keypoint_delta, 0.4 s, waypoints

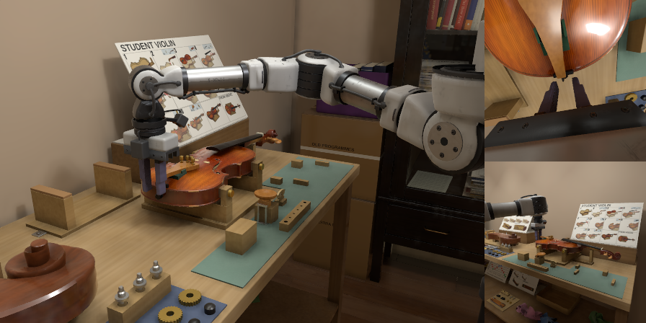R -190 363 881, 0 100 0, 88 0 -48, 28. Base. Camera 464, 0 33 95, 100 0 0

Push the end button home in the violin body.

R502517501500501499500501499 B500500500
